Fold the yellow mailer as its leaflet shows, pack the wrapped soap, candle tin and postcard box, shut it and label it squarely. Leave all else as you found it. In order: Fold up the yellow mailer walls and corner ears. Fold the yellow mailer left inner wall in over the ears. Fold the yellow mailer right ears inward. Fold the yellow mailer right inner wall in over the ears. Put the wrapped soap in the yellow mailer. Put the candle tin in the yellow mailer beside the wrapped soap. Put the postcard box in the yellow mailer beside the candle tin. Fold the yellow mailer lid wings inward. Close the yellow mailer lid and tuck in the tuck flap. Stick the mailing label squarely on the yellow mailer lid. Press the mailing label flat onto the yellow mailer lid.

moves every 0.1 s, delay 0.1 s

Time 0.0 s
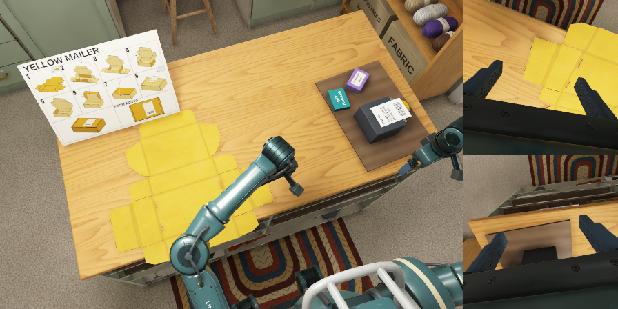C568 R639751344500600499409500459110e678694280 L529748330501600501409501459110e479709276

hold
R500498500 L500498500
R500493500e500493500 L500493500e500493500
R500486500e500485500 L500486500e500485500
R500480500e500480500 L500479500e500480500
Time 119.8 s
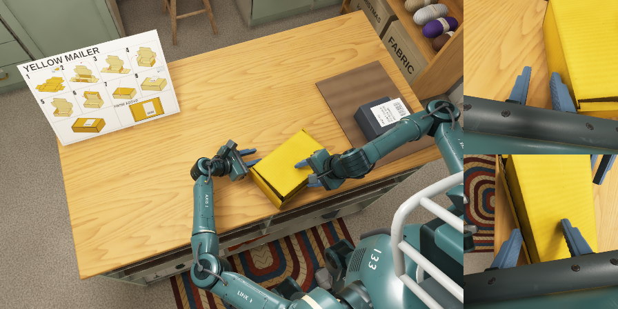C568 R556764339461592508440468574061e646722369 L524777363578547541547500412030e489736267

R503506497486500489500
R502508497486500490500
R501512498488500491500
R501515498490500492500
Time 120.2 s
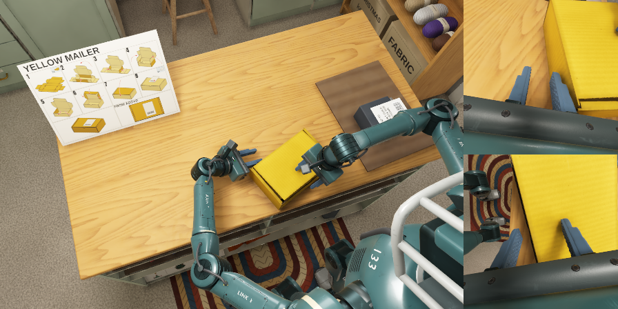C568 R557768338475596489437493577060e643723369 L524777363578547541547500412030e489736267

R501511499494500495500
hold
hold
R501492499499500499470 L493498501500499500494
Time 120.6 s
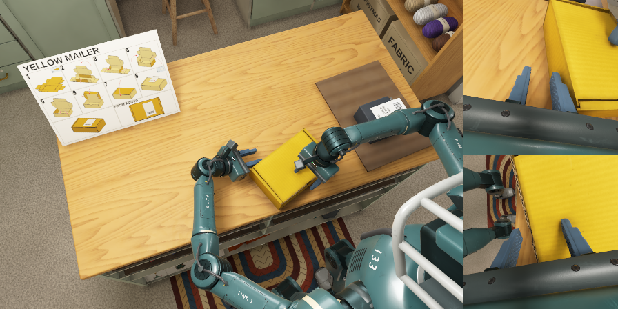C568 R557769338479596485437498578060e642723368 L524776363578547541547500412030e489736267

R502479500498502499500 L487495501500498500500
R510480507496513503500 L484491500500497500500
R521492514493524506500 L485489498
R526498518490529508500 L486485494500499500500
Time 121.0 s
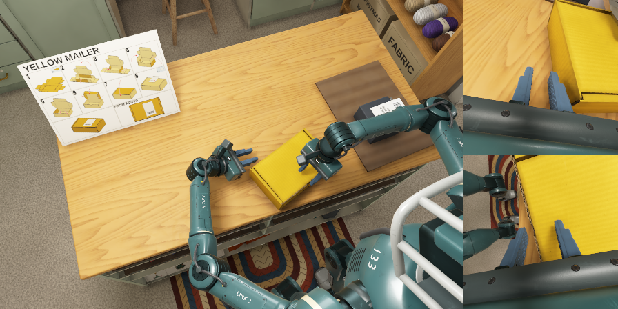C568 R561763340475595483448501585033e651721369 L518774363576547544550500413024e487734266

R526497518488529509500 L486482491
R528496519486529510500 L486482487499500501500
R530495521485528510500 L489482485499500502500
R531494522484527510500 L492484483498500503500
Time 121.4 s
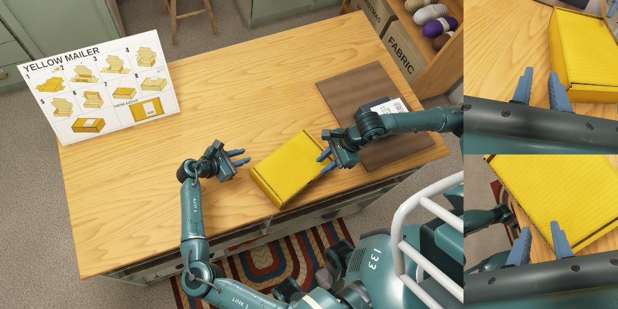C568 R573761349454587481488515598030e677720361 L512766359576548544550500413024e482730260

R532492522483526510500 L491485481497500504500
R533490523481524510500 L493486479497500505500e486483480
R535489525480523510500 L495487477496499507500e486482478
R537487526479523510500 L496488475495499508500
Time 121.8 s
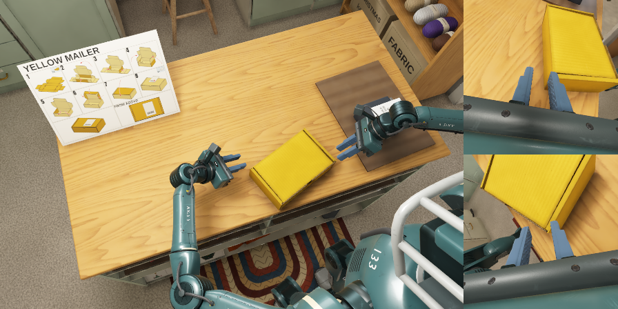C568 R589757360433571480523546586030e698709349 L509759349571557542551500414024e477723251

R539486527478522510500 L496488473495500508500
R541484529477519509500 L497489472494500508500
R545484531477517509500 L498490471493499509500
R547485532479515509500 L499490472494499510500
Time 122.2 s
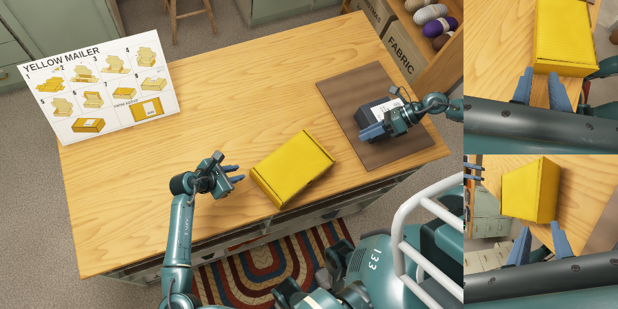C568 R605752371420557480536571560030e708695338 L508755338563567538552499415024e472716241

R550488533480513508500 L498490471494500511500
R551495533482510506500 L498489471493500511500
R551503533485508505500 L498489471493499510500
R549512532487506504500 L498490471494499509500
